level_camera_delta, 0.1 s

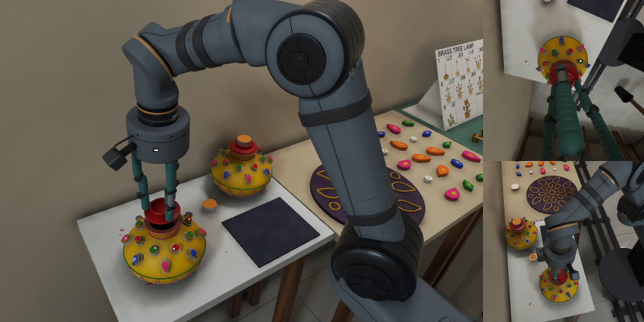R -118 488 516, -3 100 4, 100 3 8, 46. Base. Camera 1426, 4 59 81, 100 -7 0

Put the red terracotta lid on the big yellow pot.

R500503500500500500493 B500500500
